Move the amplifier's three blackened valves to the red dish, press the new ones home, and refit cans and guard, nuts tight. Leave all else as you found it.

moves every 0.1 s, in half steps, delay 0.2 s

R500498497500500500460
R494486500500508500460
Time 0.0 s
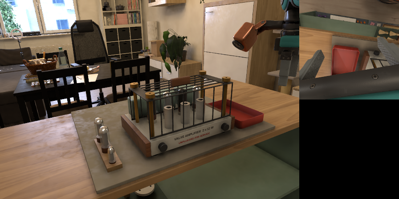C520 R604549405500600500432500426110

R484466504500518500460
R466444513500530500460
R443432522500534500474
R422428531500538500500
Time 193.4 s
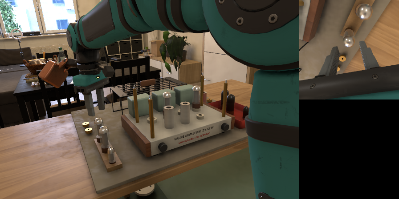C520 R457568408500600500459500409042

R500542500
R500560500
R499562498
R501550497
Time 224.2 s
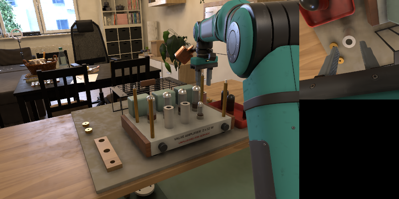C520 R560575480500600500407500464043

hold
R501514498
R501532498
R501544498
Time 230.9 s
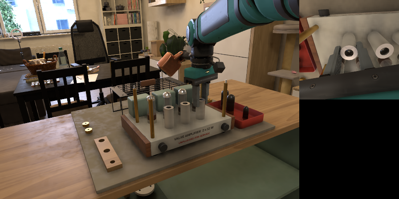C520 R543570419500600500419500441032

hold
R500484497500498500500
R500458497500494500500
R497426500500484500494
R494396505500470500500
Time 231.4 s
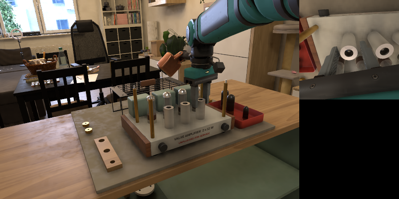C520 R543570419500600500419500441043

R483380519500460500500
R470376535500454500500
R456386555500452500500
R443400571500452500500
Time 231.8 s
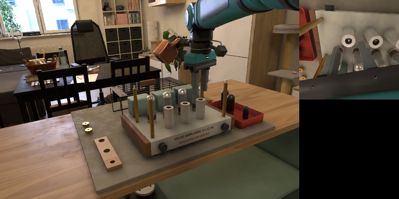C520 R541554420500600500430500429037

R433414585500452500500
R426430593500452500500
R420444600500452500500
R416454603500450500500
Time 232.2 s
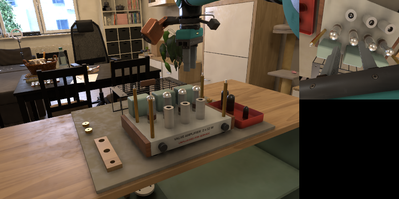C520 R533539432500600500451500413037

R413464606500450500500
R414474608500450500500
R412488608500452500500
R413504609500452500500
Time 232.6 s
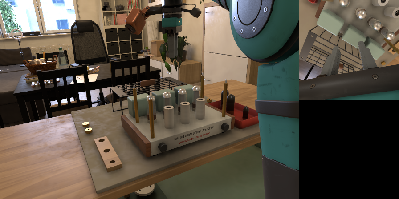C520 R520531449500600500476500403037

R416526603500452502500
R421552597500452502500
R435578581500452502500
R448598561500452500500
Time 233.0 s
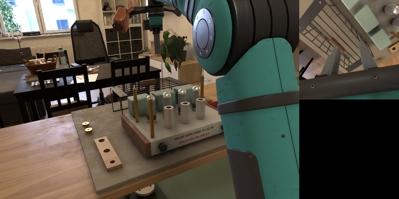C520 R506532466500600500502500400037

R465602540500450500500
R482590521500450500500
R492566508502460501500
R497536501502474501500
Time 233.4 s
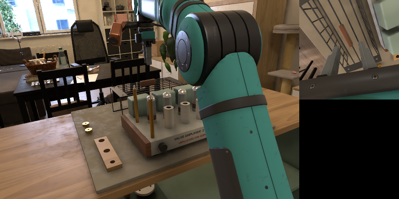C520 R498548476500600499529499404037

hold
hold
hold
hold
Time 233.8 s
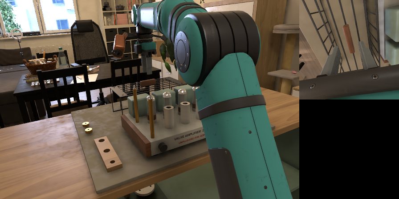C520 R498554477500600500543500410037

R499520497
R500540496
R499556497
R502556496
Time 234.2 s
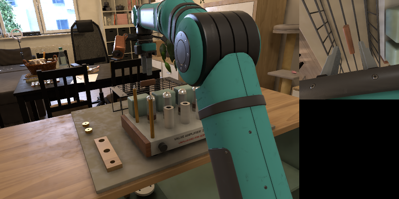C520 R498557477500600500543500410037

R501546498
R502536496
R499520497
hold
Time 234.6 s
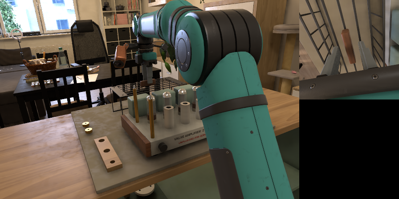C520 R498565477500600500543500410037

hold
hold
R501498498500500500463
hold
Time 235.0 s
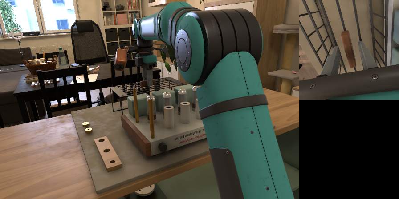C520 R497567477500600500543500410037

hold
hold
R499494497
R499482497
R499464497
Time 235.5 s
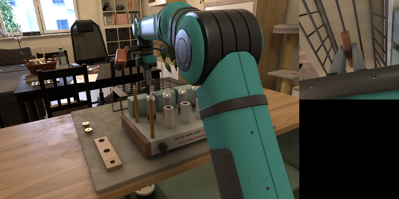C520 R498567477500600500543500410014

R502434496
R502408496
R503384495
R503368490
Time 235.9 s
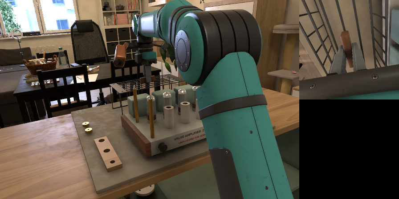C520 R498560477500600500543500410014

R508360479
R514360467
R524368450
R532376433
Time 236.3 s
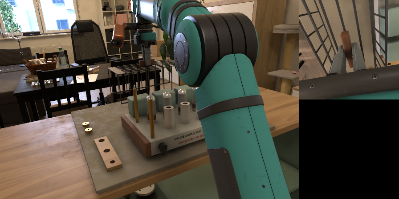C520 R498539475500600500543500410014

R541390415
R545404402
R550420391
R554432384
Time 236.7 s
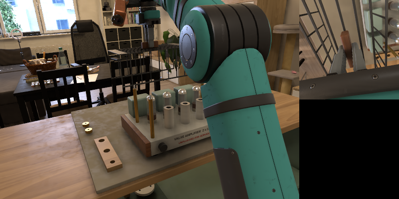C520 R504522463500600500543500410014

R556442378
R558450375
R561456374
R561462374
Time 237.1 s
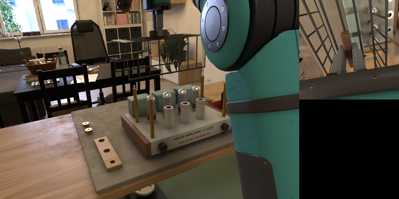C520 R513512445500600500543500410014

R559478377
R554496384
R542518409
R528534438
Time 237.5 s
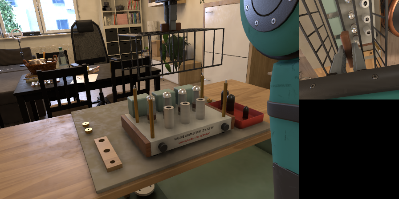C520 R522509426500600500543500410014

R514530467
R505518485
hold
hold
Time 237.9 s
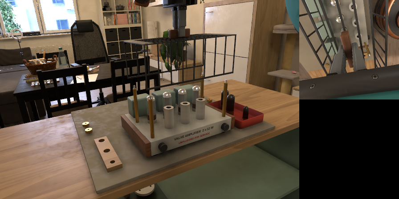C520 R526514418500600500543500410014

hold
R499518497
R500544496
R500578496
R500598496
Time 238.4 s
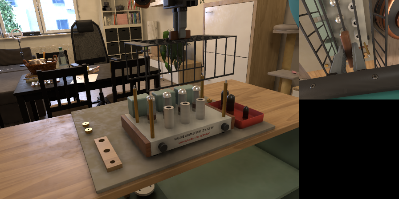C520 R526516418500600500543500410014

R500608496
R500606496
R502592496
R502574496
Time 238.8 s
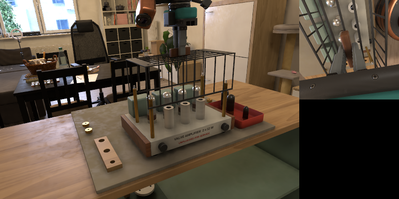C520 R526532418500600500543500410014

R501552498
R500536496
R499520497
hold
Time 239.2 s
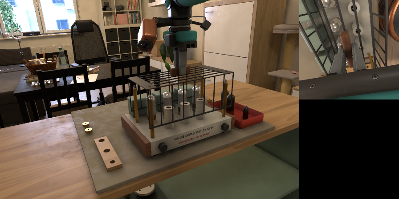C520 R526544418500600500543500410014

hold
hold
hold
R500498496
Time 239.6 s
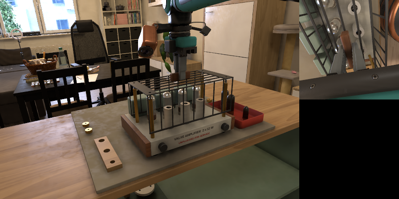C520 R526546418500600500543500410014

R500502496
R502506496
R501508498
R501510498
R499510497
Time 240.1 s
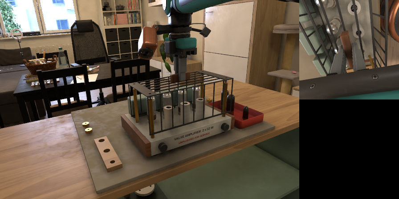C520 R526548418500600500543500410014

R499510497
R500508496
hold
hold
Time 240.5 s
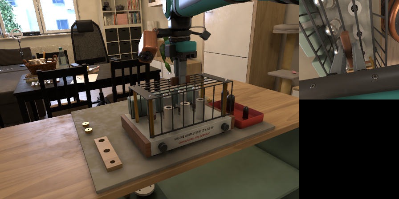C520 R526550418500600500543500410014

hold
R501496498
hold
hold
R499498497500500500522
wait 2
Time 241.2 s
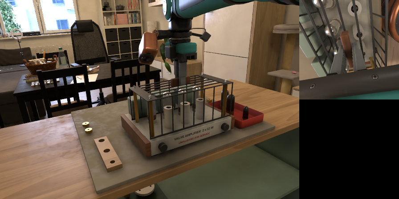C520 R526551418500600500543500410014

hold
R501482498500498500500
R502456496500494500500
R485430499500486500500
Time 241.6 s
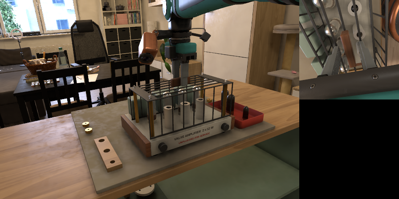C520 R526551418500600500543500410036

R454416502500474500503
R417432509500466500500
R385464513500462500500
R367498516500460500500
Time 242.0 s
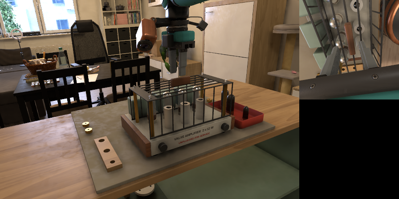C520 R520539419500600500553500415039

R358520515500460500500
R355532516500460500500
R354534515501460501500
R356538515501460501500
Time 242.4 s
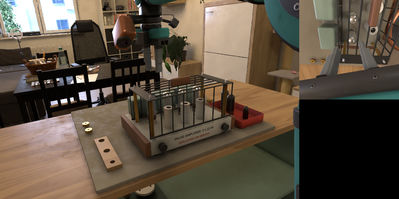C520 R499541422501600500570499429039

R356540515500460503500
R358546516498460501500
R360554515498460501500
R365562515501458502500
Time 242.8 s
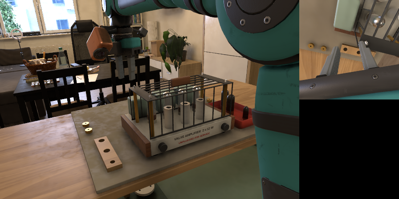C520 R476547425500600500584499446039

R370572514501458502500
R379584513501460502500
R390598512501460502500
R408610509501460502500
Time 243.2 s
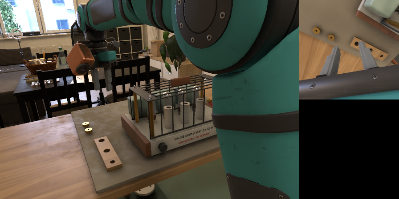C520 R455559427500600500594499466039

R426620505501460502500
R449616502500460500500
R470602501500460500500
R486574500500466500500
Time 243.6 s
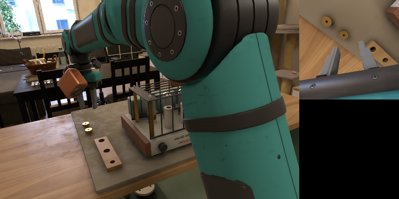C520 R442577429500600500599500488039

R494540498
hold
hold
R500500498
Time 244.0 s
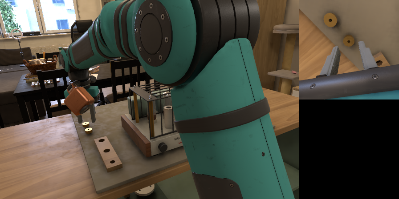C520 R440587429500600500600500502039

hold
hold
hold
R500510498500488500500
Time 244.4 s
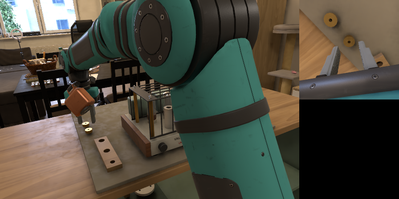C520 R440587429500600500600500503039

R500522498500478500500
R500534498500468500500
R500536498500466500500
R500534498500466500500
R500528498500466500500
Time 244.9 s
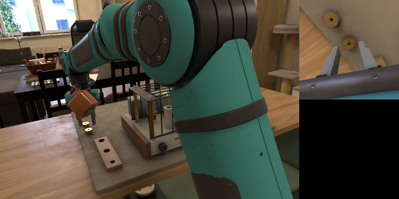C520 R440591429500600500599500514039

R500522498502476500500
R501516498
R501510498
R501504496500498500500
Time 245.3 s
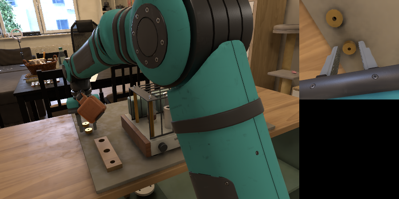C520 R440596429500600500595500531039

hold
hold
hold
R501496498500500500461
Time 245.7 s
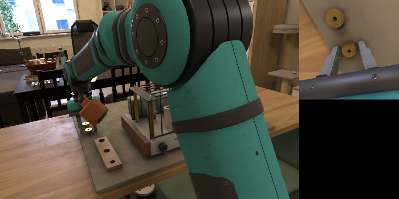C520 R440597429500600500595500532039

hold
hold
hold
R499494497
R501474498500502500500
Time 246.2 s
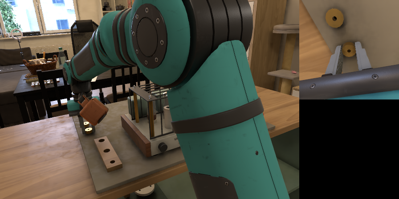C520 R440597429500600500595500532025

R504450495
R520420486500504500500
R536400474500506500500
R557392460
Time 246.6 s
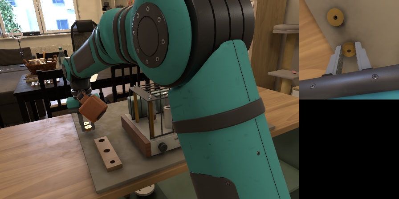C520 R441591429500600500595500531025

R573390450502506501500
R587400443500506500500
R594404439500506500500
R597410437500506500500
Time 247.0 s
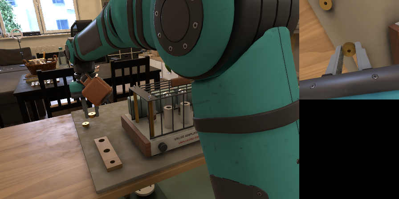C520 R451575422500600500596500528025

R597410434501506498500
R599410434501506498500
R598410433501506498500
R599410434500506500500
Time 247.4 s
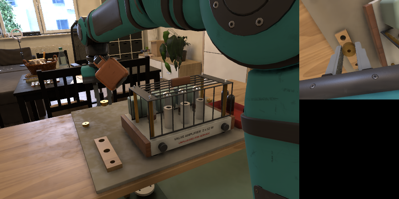C520 R466561412500600500597500525025

R601410434500506500500
R600412433498506500500
R599414432498506500500
R601424432498506498500
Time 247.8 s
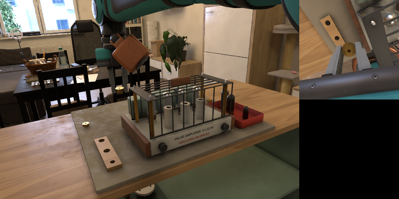C520 R482547402499600500598501522025

R598440433500506498500
R581476445500506498500
R557508460500506500500
R531522477
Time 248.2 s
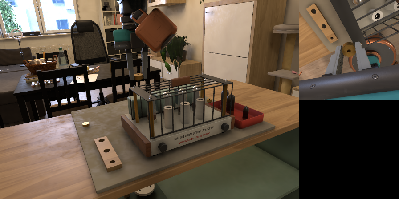C520 R497537392500600500598500518025

hold
hold
hold
hold
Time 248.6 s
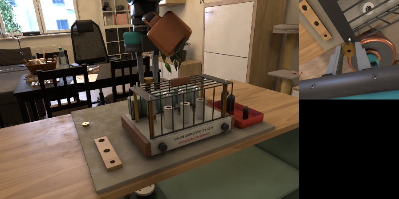C520 R501540390500600500599500517025

R500512498
R501528496
R503536496
R503534496
R500526498
